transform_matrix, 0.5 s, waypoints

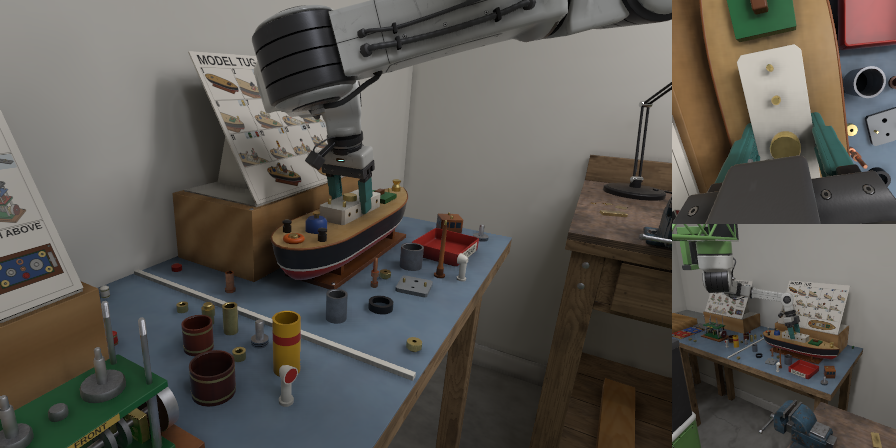R 705 -239 121, -6 -25 -97, -97 22 0, 58. Base. Camera 466 618 376, 29 -90 -32, -95 -31 3
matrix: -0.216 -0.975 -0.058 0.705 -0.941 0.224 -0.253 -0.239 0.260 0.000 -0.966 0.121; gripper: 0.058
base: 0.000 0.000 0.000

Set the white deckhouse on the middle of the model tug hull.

matrix: -0.210 -0.976 -0.058 0.705 -0.943 0.218 -0.252 -0.238 0.259 0.001 -0.966 0.119; gripper: 0.071
